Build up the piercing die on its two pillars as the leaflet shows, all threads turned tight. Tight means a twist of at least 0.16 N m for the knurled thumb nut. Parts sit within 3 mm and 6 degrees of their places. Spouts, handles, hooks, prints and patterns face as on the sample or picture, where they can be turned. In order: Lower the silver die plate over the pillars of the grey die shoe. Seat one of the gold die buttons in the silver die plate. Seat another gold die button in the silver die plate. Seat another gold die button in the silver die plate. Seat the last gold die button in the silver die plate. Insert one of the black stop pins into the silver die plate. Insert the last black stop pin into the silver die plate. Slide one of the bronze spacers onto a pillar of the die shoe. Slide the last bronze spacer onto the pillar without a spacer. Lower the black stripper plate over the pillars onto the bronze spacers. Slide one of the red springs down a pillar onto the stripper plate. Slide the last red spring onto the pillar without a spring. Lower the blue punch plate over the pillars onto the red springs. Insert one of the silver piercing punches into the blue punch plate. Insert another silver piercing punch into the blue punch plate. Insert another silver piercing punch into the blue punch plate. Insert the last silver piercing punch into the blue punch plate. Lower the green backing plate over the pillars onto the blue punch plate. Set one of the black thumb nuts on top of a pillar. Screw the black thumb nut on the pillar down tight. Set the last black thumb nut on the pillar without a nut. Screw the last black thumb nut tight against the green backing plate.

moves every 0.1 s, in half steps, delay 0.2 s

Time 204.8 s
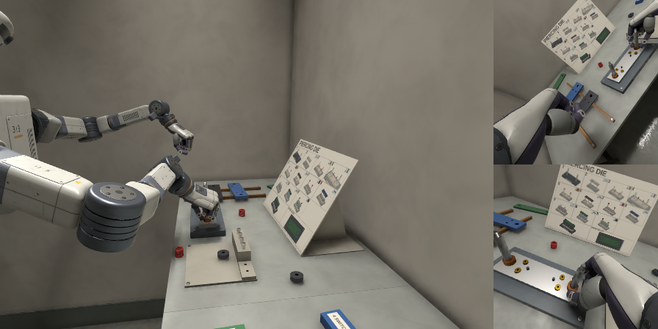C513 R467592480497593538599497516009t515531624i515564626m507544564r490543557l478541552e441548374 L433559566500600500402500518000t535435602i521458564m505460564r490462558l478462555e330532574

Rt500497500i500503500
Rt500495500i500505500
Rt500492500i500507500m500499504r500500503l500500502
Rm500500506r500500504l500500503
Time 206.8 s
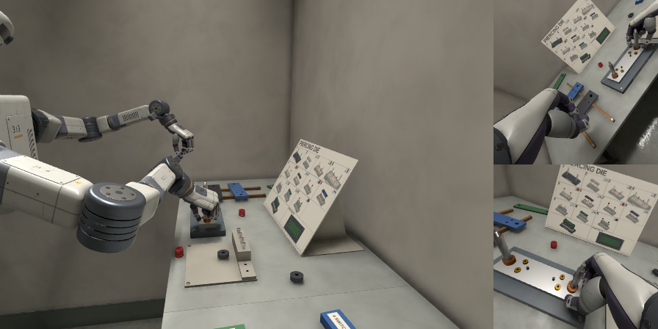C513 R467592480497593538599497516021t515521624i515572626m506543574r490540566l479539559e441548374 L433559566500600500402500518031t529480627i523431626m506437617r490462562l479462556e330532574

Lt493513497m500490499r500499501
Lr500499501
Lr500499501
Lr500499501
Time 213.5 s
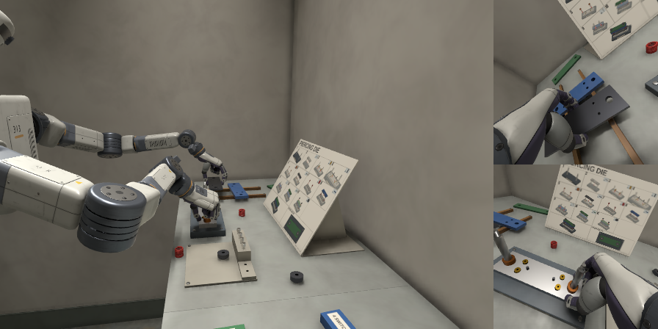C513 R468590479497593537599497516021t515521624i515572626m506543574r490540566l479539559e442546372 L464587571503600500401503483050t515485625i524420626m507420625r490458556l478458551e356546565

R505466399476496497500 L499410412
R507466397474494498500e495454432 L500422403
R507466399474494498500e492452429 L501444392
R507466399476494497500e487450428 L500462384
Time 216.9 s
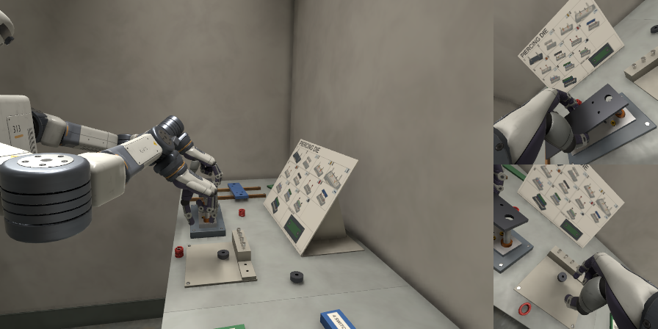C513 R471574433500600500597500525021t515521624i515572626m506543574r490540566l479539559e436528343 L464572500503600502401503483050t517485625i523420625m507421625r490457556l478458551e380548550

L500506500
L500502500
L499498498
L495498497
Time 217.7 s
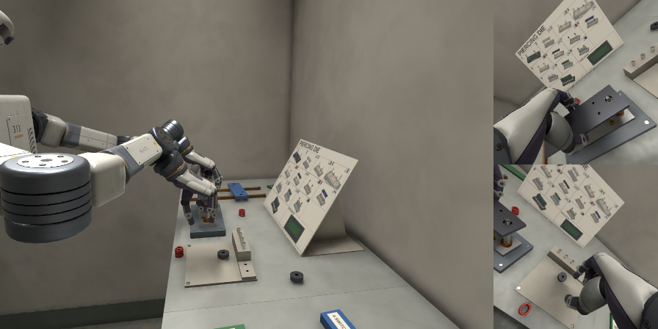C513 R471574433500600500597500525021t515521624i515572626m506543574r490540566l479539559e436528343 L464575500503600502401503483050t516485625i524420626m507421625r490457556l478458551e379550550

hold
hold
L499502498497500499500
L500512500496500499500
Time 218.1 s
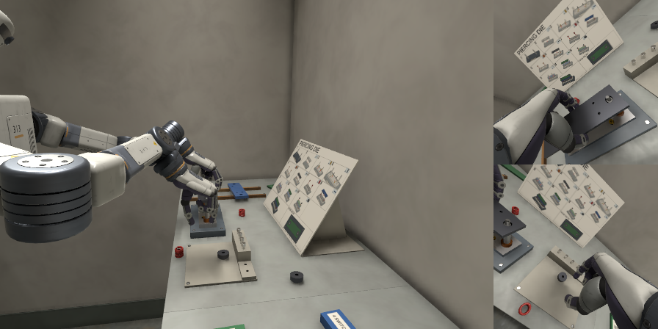C513 R471574433500600500597500525021t515521624i515572626m506543574r490540566l479539559e436528343 L464576501503600502401503483050t516485625i524420626m507421625r490457556l478458551e379550550

L498528501
L498538501
L499544498
L499542498
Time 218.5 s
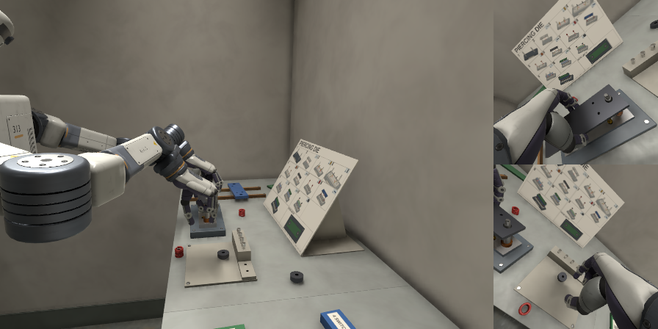C513 R471574433500600500597500525021t515521624i515572626m506543574r490540566l479539559e436528343 L464582501503600500401503483050t516485625i524421626m507421625r490457556l478458551e377552550

L499534498
L498522501
L500514500
L500508500
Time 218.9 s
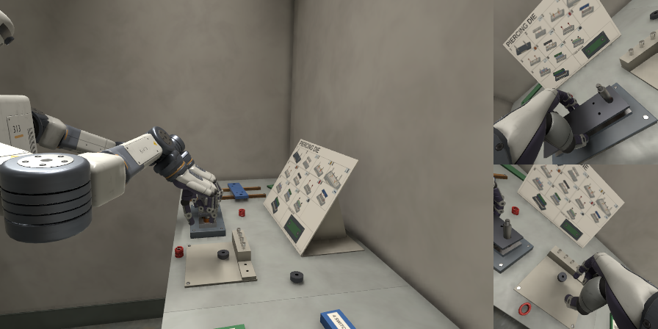C513 R471574433500600500597500525021t515521624i515572626m506543574r490540566l479539559e436528343 L464589501503600500401503483050t516485625i524421626m507421625r490457556l478458551e375556550

L499504498
hold
hold
hold
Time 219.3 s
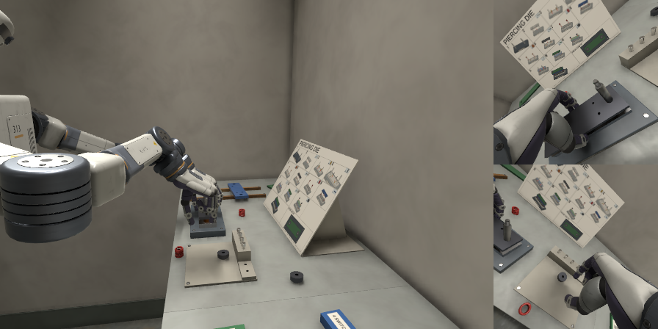C513 R471574433500600500597500525021t515521624i515572626m506543574r490540566l479539559e436528343 L464590501503600500401503483050t516485625i524421626m507421625r490457556l478458551e375557549

L498498501t501473494i499514498m499513497
Lt500491499i500505500m500505499
Lt500501500i500499500m500499500
Lt500503500i500497500m500497500
L499498498t500504500i500495500m500495500
Lt500509500i500491500m500491500r500502503l500502504
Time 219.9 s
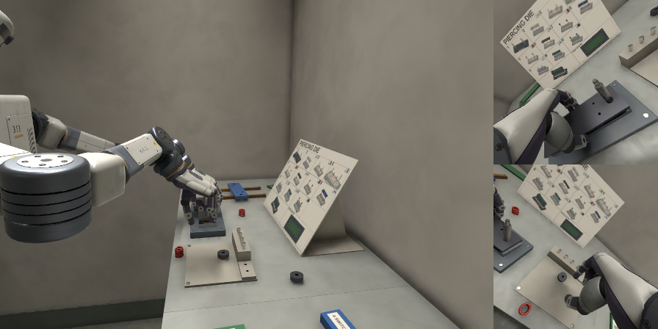C513 R471574433500600500597500525021t515521624i515572626m506543574r490540566l479539559e436528343 L464590501503600500401503483054t515488625i524419626m507419626r490457556l478458551e375557549

Lt500506500i500495500m500496500r500501503l500501503
Lt500502500i500500499r500502507l501502505
Lr500500504
Lt500498500i500501500r500500504l500500502
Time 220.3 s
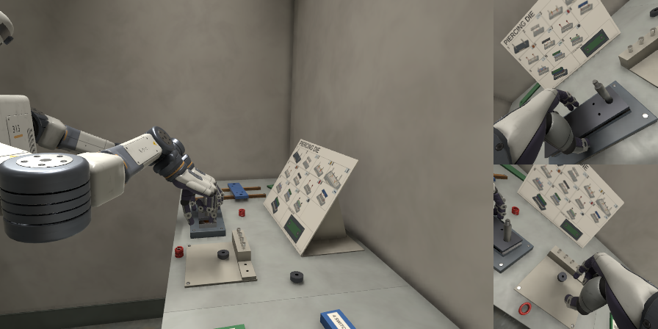C513 R471574433500600500597500525021t515521624i515572626m506543574r490540566l479539559e436528343 L464590500503600500401503483068t515495625i524412626m507412626r490458559l478460554e375557549

Lr500500502l500500502
hold
Lr500500502l500500502
Lr500500502l500500502
Lr500501501
Lr500501501
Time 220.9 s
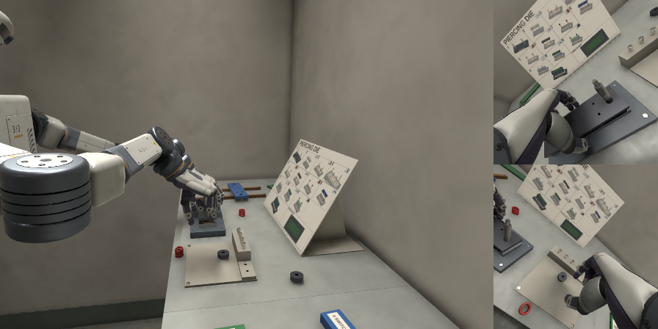C513 R471574433500600500597500525021t515521624i515572626m506543574r490540566l479539559e436528343 L464590500503600500401503483065t515493625i524414626m507413626r490460566l478461559e375557549

hold
hold
L501502502
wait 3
R482516508500498500500 L499470503e505480509
R459534517501494497500 L497440509500502500500
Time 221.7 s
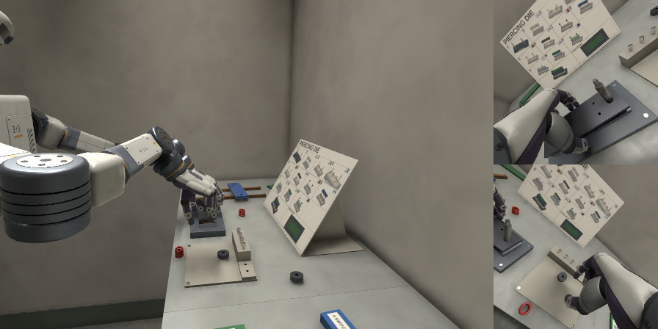C513 R471574433500600500597500525021t515521624i515572626m506543574r490540566l479539559e436528343 L464591501503600500401503483065t515493625i524414626m507413626r490460566l478461559e375557549

R435554527501490497500 L491414537500508500500
R426560532501490496500 L483416564501514502500
R432558530501490496500e505532522 L477426592501518502500
R445550526501492497500e504526520 L474442603499518503500
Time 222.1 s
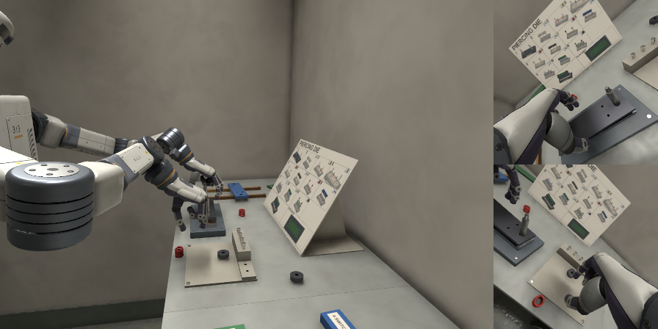C513 R459584438502600501595497531021t515521624i515572626m506543574r490540566l479539559e437533345 L462576508502600500401503489065t515493625i524414626m507413626r490460566l478461559e373550554

R467540515 L472462614499520503500
R483532507500498500500 L470478617501520502500
R494520502 L469490619501520502500
L469498619501518502500
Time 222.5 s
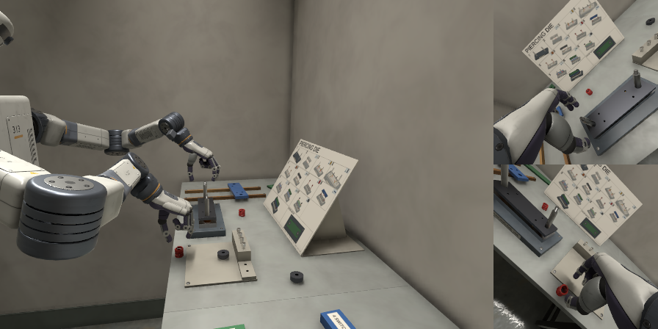C513 R453591441503600501594496534021t515521624i515572626m506543574r490540566l479539559e437538348 L457569529501600500400501502065t515493625i524414626m507413626r490460566l478461559e361543564

L469500619500518500500
L470502615500518500500
L475500598500516500500e459484515
L482500573501512502500e476484510
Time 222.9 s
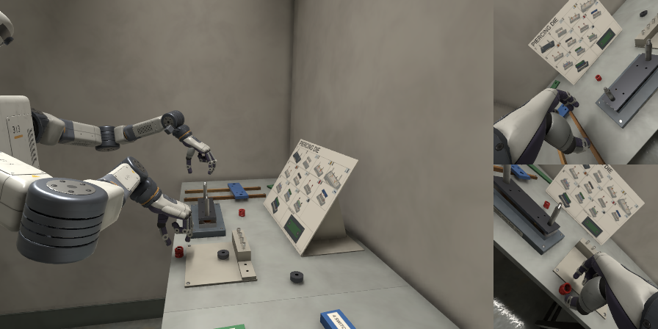C513 R453592441503600501594496534021t515521624i515572626m506543574r490540566l479539559e437539348 L451569552501600500401501514065t515493625i524414626m507413626r490460566l478461559e349541569

L490500539
L495500516
L499500503500500500500
hold
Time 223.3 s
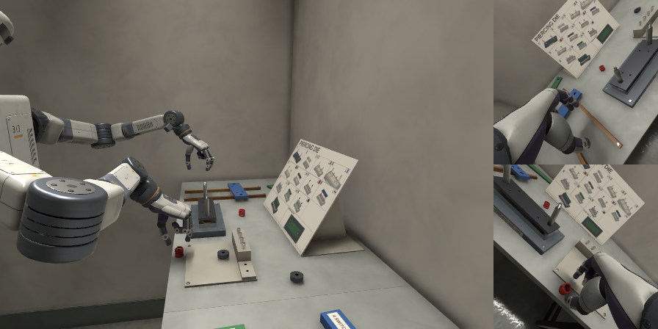C513 R453592441503600501594496534021t515521624i515572626m506543574r490540566l479539559e437538348 L449569559500600500402500518065t515493625i524414626m507413626r490460566l478461559e346539571

hold
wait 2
R503500501
hold
hold
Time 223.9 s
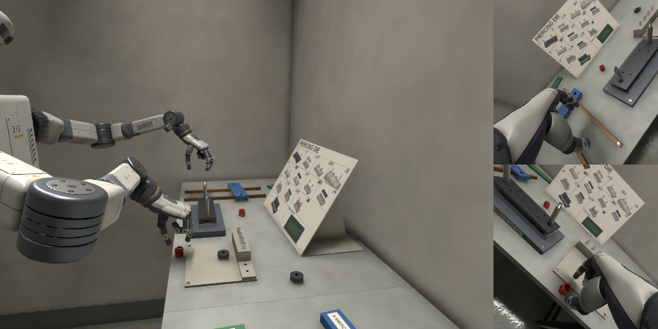C513 R453592441503600501594496534021t515521624i515572626m506543574r490540566l479539559e437538348 L449569559500600500402500518065t515493625i524414626m507413626r490460566l478461559e346539571

hold
R500512500
R500522500
R500532500
R500532500t500505500i500494500
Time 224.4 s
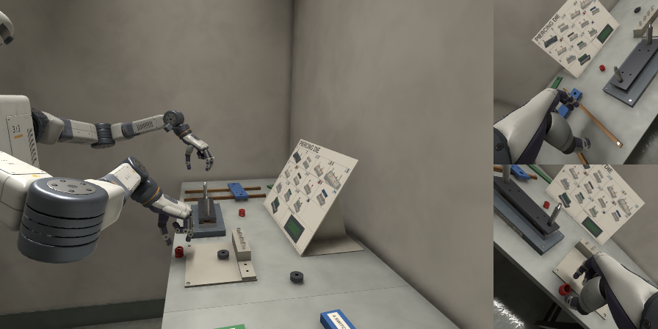C513 R453593441503600501594496534021t515521624i515572626m506543574r490540566l479539559e437539349 L449569559500600500402500518065t515493625i524414626m507413626r490460566l478461559e346539571

R500526500
R500516500t500505500
R500508500t500504499i500495498
Rt500501500i499500500
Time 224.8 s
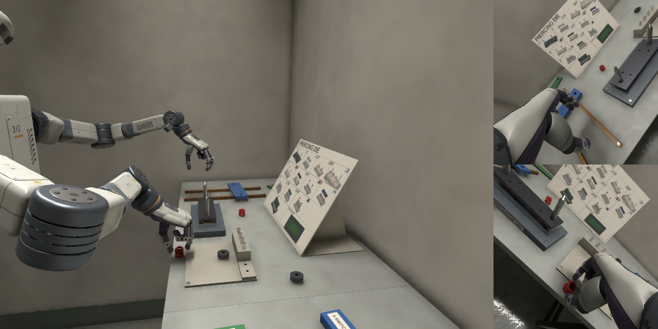C513 R453598441503600501594496534015t515525624i516567626m506543574r490540566l479539559e436542349 L449569559500600500402500518065t515493625i524414626m507413626r490460566l478461559e346539571

hold
hold
Rt500504500i501494500
Rt500505500i501493500
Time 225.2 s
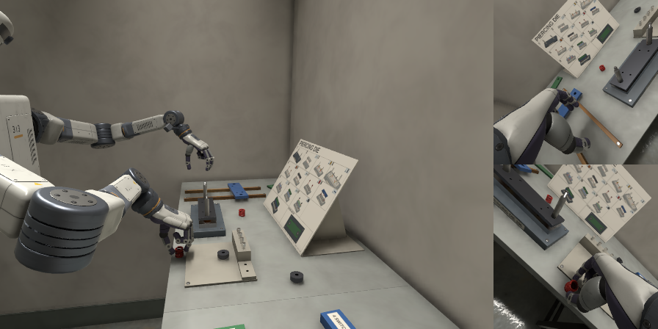C513 R453599441503600501594496534013t515527624i515567626m506543574r490540566l479539559e436542349 L449569559500600500402500518065t515493625i524414626m507413626r490460566l478461559e346539571

Rt500505500i501493500
Rt500503499i500495498
Rt501507498i501492497m500500498r500501498l500500498
Rt501511497i501489496m500500497r500500497
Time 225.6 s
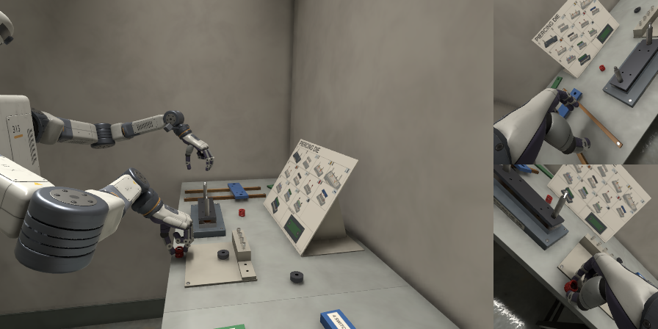C513 R453599441503600501594496534009t515529625i515562626m506543574r490540566l479539559e436542349 L449569559500600500402500518065t515493625i524414626m507413626r490460566l478461559e346539571

Ri501490497m500500497l501500497
Rt501512497m500500497r500500497
Rm500500497r500500497l501501498
Rm500500497r500500497l500500498
hold
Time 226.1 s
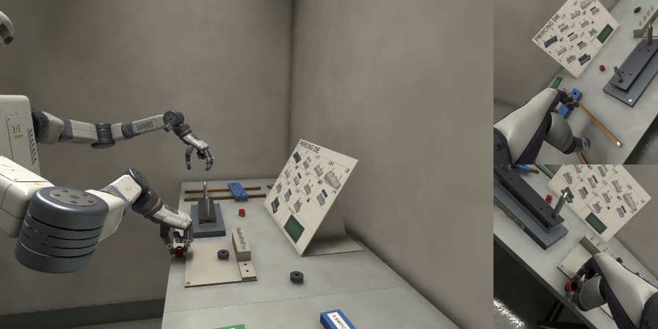C513 R453599441503600501594496534009t515529624i515562626m506544570r491540562l479539556e436542349 L449569559500600500402500518065t515493625i524414626m507413626r490460566l478461559e346539571

R500498500t501511497m500500497r500500497l500500498
R500490500
R501480502i502490497m500500497r499501498l500501498
R505466515
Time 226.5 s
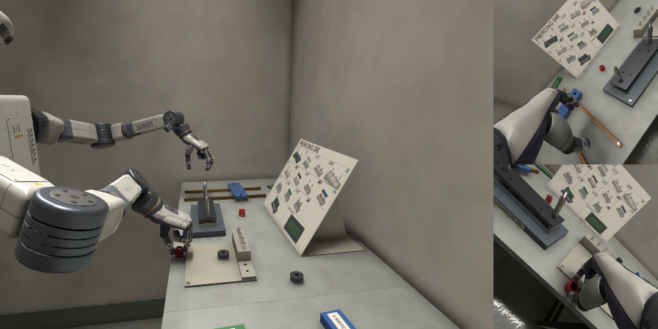C513 R453598441503600501594496534008t515529624i515562626m506544566r491540559l479540553e436542349 L449569559500600500402500518065t515493625i524414626m507413626r490460566l478461559e346539571

R510454532m500501498r500501499l500501498e519480532
R520444555e528472554
R526436574m500501498r500501499l500501499
R530432585
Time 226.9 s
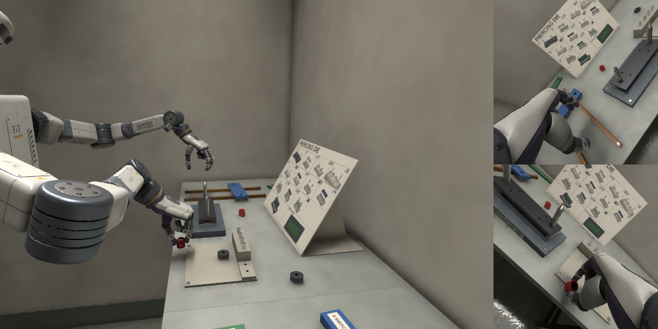C513 R456589448503600501594496534009t515529624i516562626m506545564r490541557l478541551e439539354 L449569559500600500402500518065t515493625i524414626m507413626r490460566l478461559e346539571

R530432587 L500500500
R532432584r499501499
R532432584
R532432584e514460582
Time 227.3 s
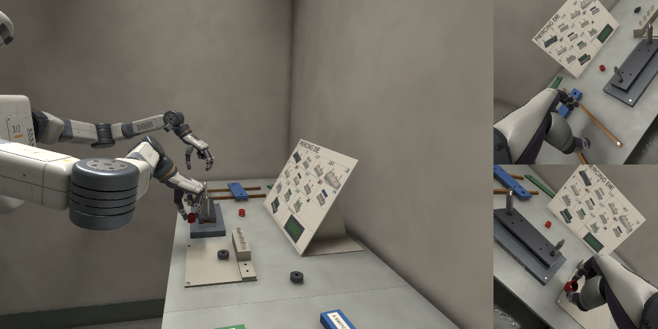C513 R462576464503600501594497534009t515529624i516562626m506545562r490542556l478542551e445533369 L449569559500600500402500518065t515493625i524414626m507413626r490460566l478461559e346539571

R528438581
R523450566
R516468549
R511490526
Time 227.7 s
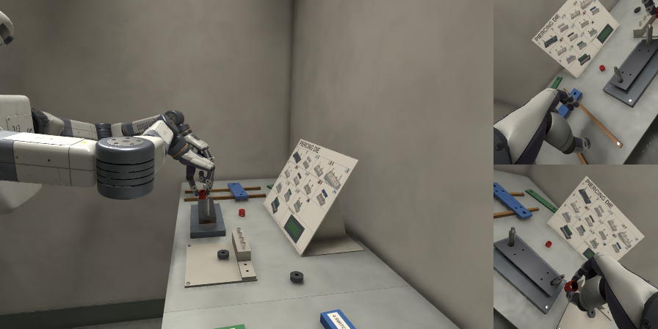C513 R467565478503600501594497534009t515529624i516562626m506545562r489542556l478542551e447527385 L449569559500600500402500518065t515493625i524414626m507413626r490460566l478461559e346539571

R504508511
R501514502
hold
hold
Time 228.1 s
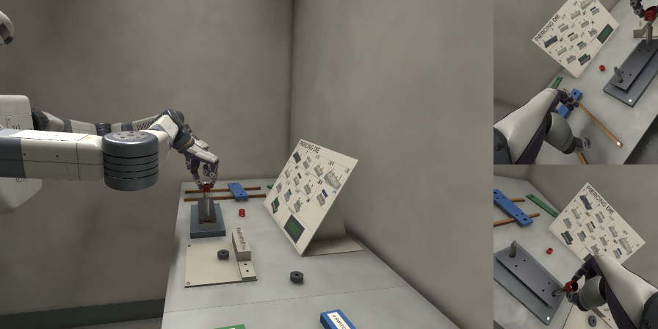C513 R468566480503600501594497534009t515529624i516562626m506545562r489542556l478542551e446527388 L449569559500600500402500518065t515493625i524414626m507413626r490460566l478461559e346539571

hold
R502506499504500507500t502511497i501490497r500501500
R504514499507500515500
R506520498505500515500
R504522499
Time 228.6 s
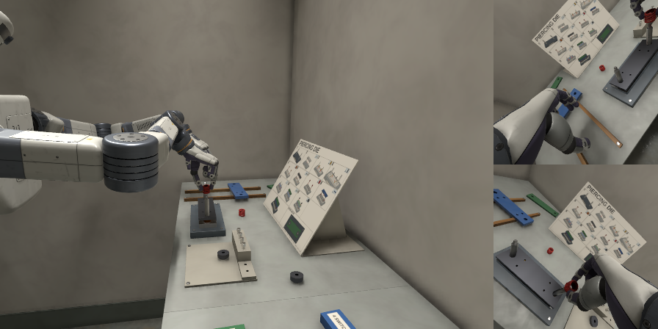C513 R468567481501600503594498534009t515530624i516562626m506545562r490543556l478542551e446528387 L449569559500600500402500518065t515493625i524414626m507413626r490460566l478461559e346539571

R500522500501500502500
R500524500
R500530500504500501500
R501538497509500503500
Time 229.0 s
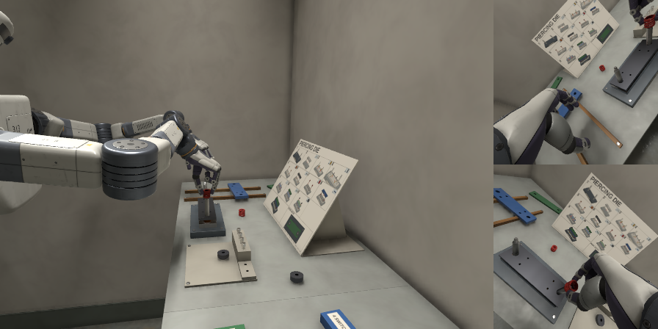C513 R468571481496600504594503534009t516530624i516562626m506545562r490543556l478542551e446531386 L449569559500600500402500518065t515493625i524414626m507413626r490460566l478461559e346539571

R501542496521500508500e495534464
R503538495531502511500
R502536493533502512500
R502534493531502511500
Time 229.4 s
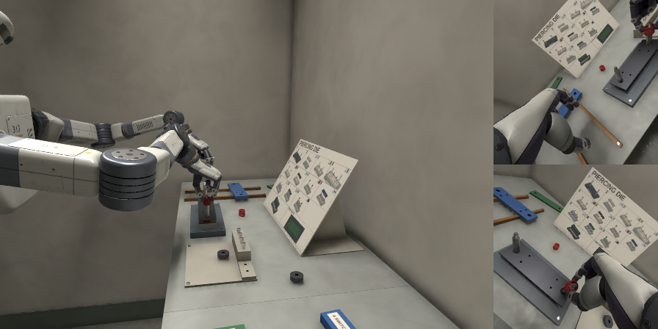C513 R468579480492598516594502534009t516529624i516562626m506545562r490543556l478542551e445537381 L449569559500600500402500518065t515493625i524414626m507413626r490460566l478461559e346539571

R501530496521500508500
R501524497
R500514500
Rt501508498i501492498
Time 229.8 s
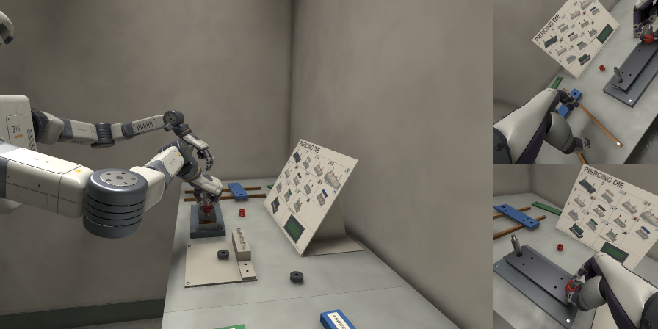C513 R468584480487595530594503534009t516529624i515562626m506545562r490543556l478542551e443544374 L449569559500600500402500518065t515493625i524414626m507413626r490460566l478461559e346539571

Rt500503499i500497499
Rt500499500i500501500
Rt500497500i500503500
Rt500495500i500505500
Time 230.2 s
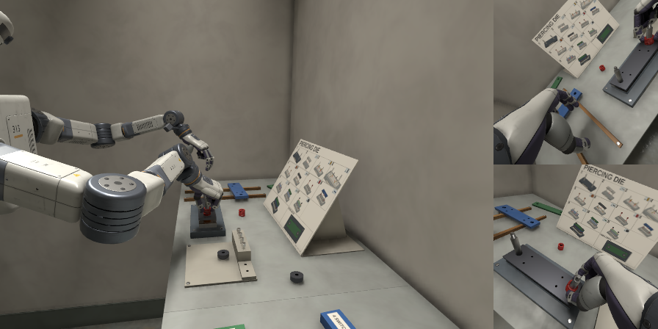C513 R468585480487594530594502534010t516529624i515562626m506545562r490543556l478542551e443544374 L449569559500600500402500518065t515493625i524414626m507413626r490460566l478461559e346539571

Rt500492500i500510500m500499505r500498503l500498504
Rt500495500i500507500m500499504r500499503l500499503
Rm500500506r500498506l501498505
Rm500500506r500500504l501500503
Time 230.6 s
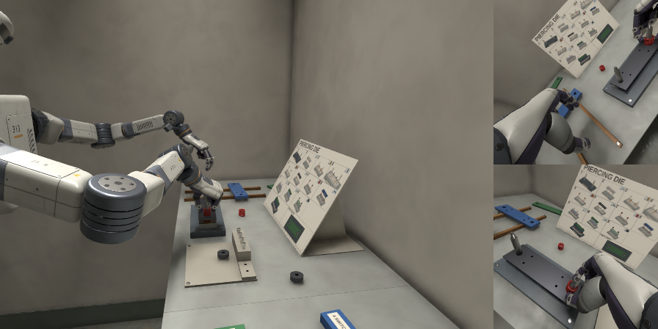C513 R468585480487594530594503534020t516522624i515570626m506544565r490542558l478540553e443544374 L449569559500600500402500518065t515493625i524414626m507413626r490460566l478461559e346539571

Rm500500506r500500504l500500503
Rt500501500m500499505r500500502l500500502
Rm500500502r500500502
Rm500500501r500500502l501500501
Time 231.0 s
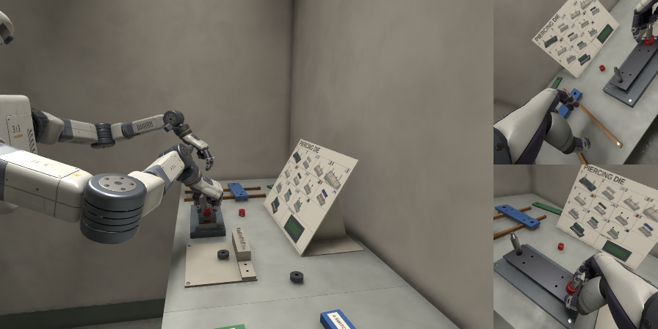C513 R468585480487594530594503534022t515521624i515572626m506544573r490541564l478540558e443544374 L449569559500600500402500518065t515493625i524414626m507413626r490460566l478461559e346539571

Rl501500501
Rr500499501
Rl500499501
R500484500
R500452500499500498500
R507420508497500497500e513456515
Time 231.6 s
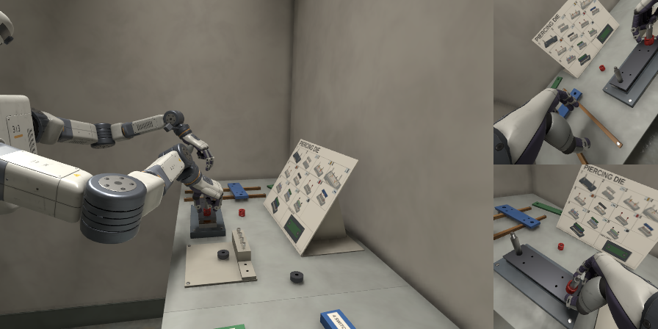C513 R468584480487594530594503534021t516522624i515572626m506544574r490540566l478539559e443544374 L449569559500600500402500518065t515493625i524414626m507413626r490460566l478461559e346539571

R515400520496500495500e517440532
R533410544494500496500
R556438568494500496500
R575472589494500496500
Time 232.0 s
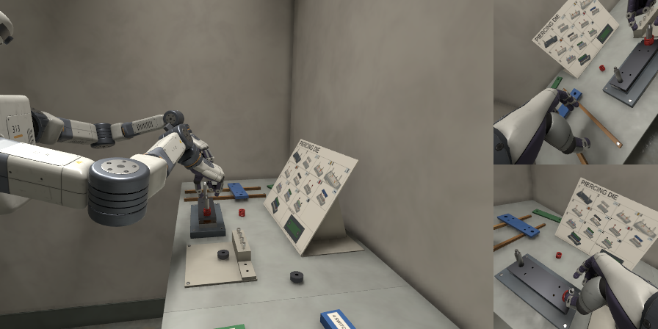C513 R472567485489596527594501534021t516522624i515572626m506544574r490540566l478539560e445535379 L449569559500600500402500518065t515493625i524414626m507413626r490460566l478461559e346538571

R582490597494500496500
R582506597494502494500
R577524595496502493500
R566554580495502491500e465500614
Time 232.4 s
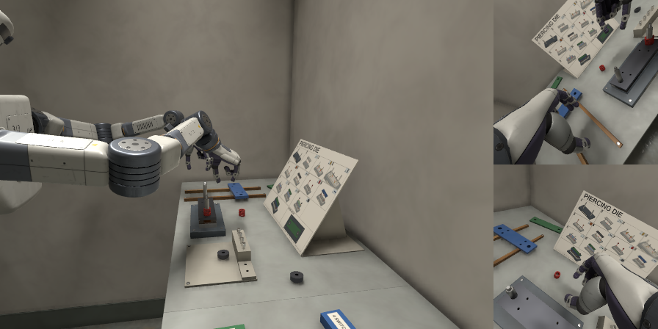C513 R487565503492597523594500533021t516522624i515572626m506544574r490540566l478539560e444530400 L449569559500600500402500518065t515493625i524414626m507413626r490460566l478461559e346539571

R544588553496500493500e470510583
R526606527496500493500e476522550
R511608509496502495500e481532527
R503588501498502494500e488536514
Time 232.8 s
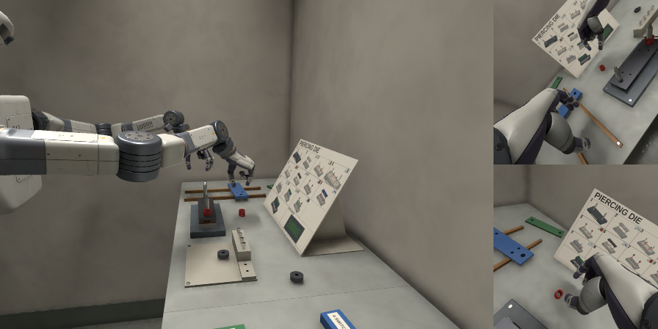C513 R495581512495598520594498534021t516522624i515572626m506544574r490540566l478539560e439531418 L449569559500600500402500518065t515493625i524414626m507413626r490460566l478461559e346539571

R498564501
R500538500499500498500
R500518500
hold
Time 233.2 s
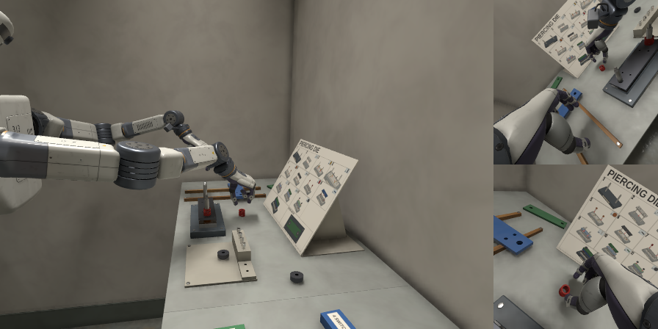C513 R495591512497598519594496533021t516522624i515572626m506544574r490540566l478539560e436537420 L449569559500600500402500518065t515493625i524414626m507413626r490460566l478461559e346539571

hold
hold
R499512504
R499522509
R497532509
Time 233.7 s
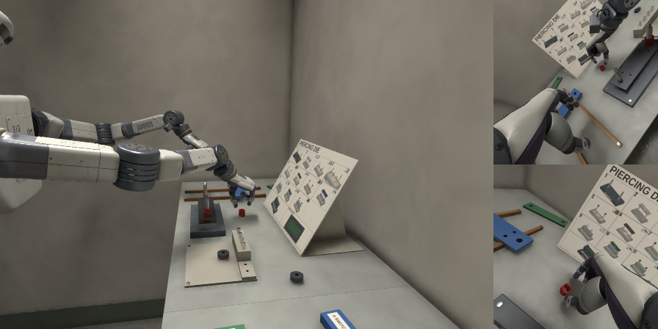C513 R495592512497598519594496533021t516522624i515572626m506544574r490540566l478539560e436537420 L449569559500600500402500518065t515493625i524414626m507413626r490460566l478461559e346539571

R498532507t500505500i500494500
R501526502
R500516500t500502500i500497500
Rt500505499i500494499l501501499
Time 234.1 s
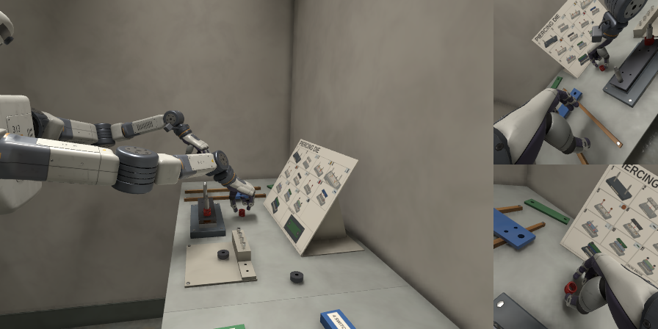C513 R495598513497598519594497533015t516526624i515568626m506544574r490540566l478539560e434540423 L449569559500600500402500518065t515493625i524414626m507413626r490460566l478461559e346539571

R500502500t499499500i499498500l501500500
Rt499503499i500495499
Rt499503500i500496500
Ri501495500
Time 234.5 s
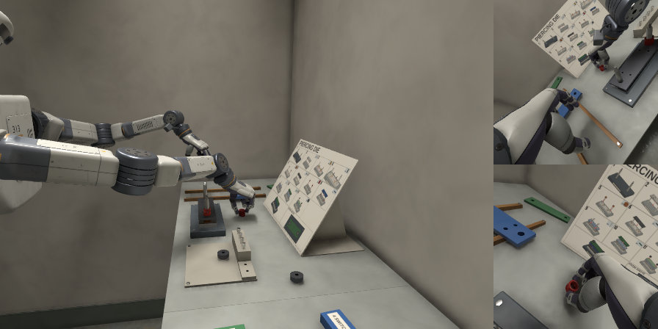C513 R495599513497598519594496533011t515528624i515564625m507544574r490540566l479539559e434540423 L449569559500600500402500518065t515493625i524414626m507413626r490460566l478461559e346539571

Rt501500500i500498499
Rt501505499i501494498m500500499r500500499l500501499
Rt501509498i501491497m500500497r500500497l501500497
Ri501493498l501500497
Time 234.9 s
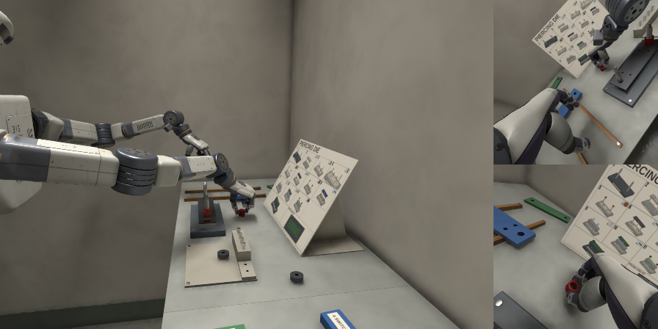C513 R495599513497598519594496533010t515528624i515562625m507544573r490540565l479539559e434540424 L449569559500600500402500518065t515493625i524414626m507413626r490460566l478461559e346539571

Rt500510498i501491498m500500497r500500497l501500497
Rm500500497r500500497l500500497
Rt501510497m500500497
Rm500500497r500500497l500500498
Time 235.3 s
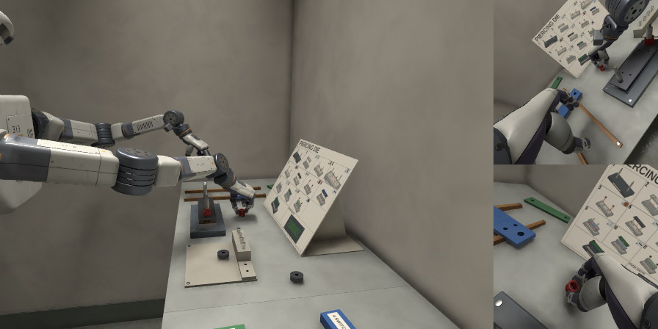C513 R495599513497598519594496533009t515529624i515562625m507544570r490540562l479539555e434540424 L449569559500600500402500518065t515493625i524414626m507413626r490460566l478461559e346539571

hold
Rt501509498m500500497r500501497l500501498
R500492500
R498480501m500500497r500501498
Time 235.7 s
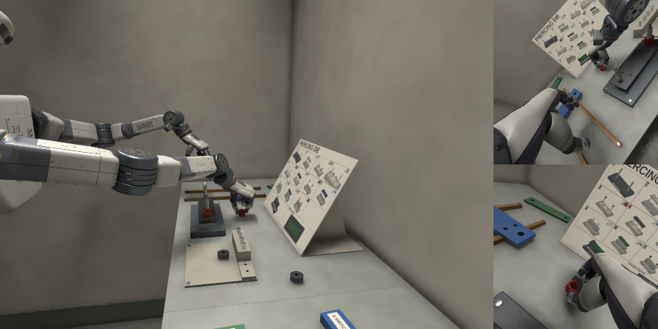C513 R495599513497598519594496533009t515529624i515562626m507544566r490540559l479539553e434540424 L449569559500600500402500518065t515493625i524414626m507413626r490460566l478461559e346539571

R484462503r500501499l500501499
R464446505
R440432511m500501499r500501499l500501499
R425422514e520460472
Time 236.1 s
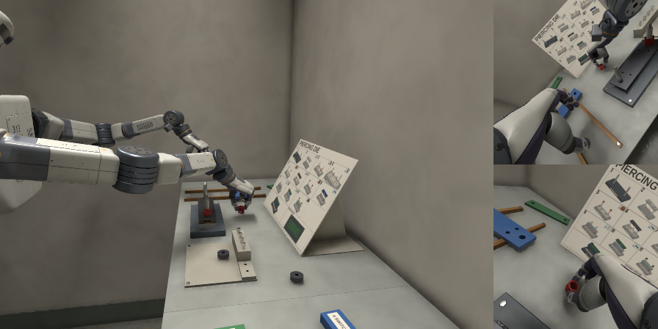C513 R492593514497598519594496533009t515529624i515562626m507544564r490541557l478541551e436538421 L449569559500600500402500518065t515493625i524414626m507413626r490460566l478461559e346539571

R414420515
R411416516r499501499l500501500
R411418516
R413420516
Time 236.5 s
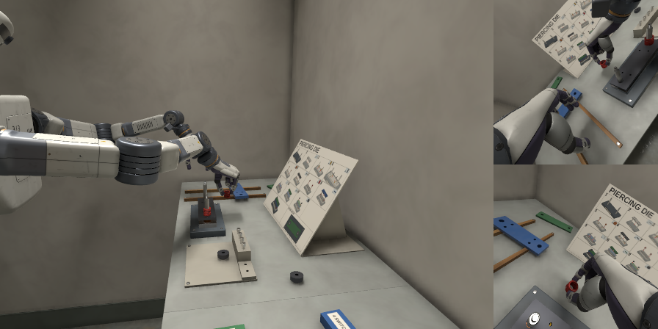C513 R477578517498598519594496533009t515529624i515562626m507545563r490542556l478542551e439531417 L449569559500600500402500518065t515493625i524414626m507413626r490460566l478461559e346539571

R427436513
R442452510
R465482507
R484504503e499498503
